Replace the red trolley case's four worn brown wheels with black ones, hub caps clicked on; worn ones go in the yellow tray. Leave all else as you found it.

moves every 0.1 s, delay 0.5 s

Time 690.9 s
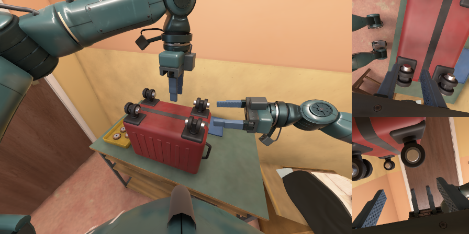C541 R532559323408522533466500406088e634547250 L502548330501600500534500594037e433512306 E502541

hold
hold
hold
hold
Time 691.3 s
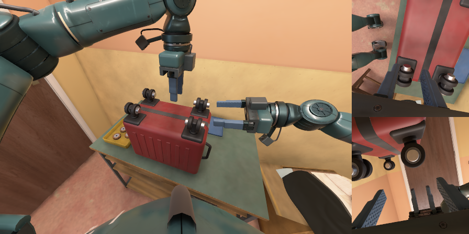C541 R532559323408522533466500406088e634547250 L502548330501600500534500594037e433512306 E502541

done
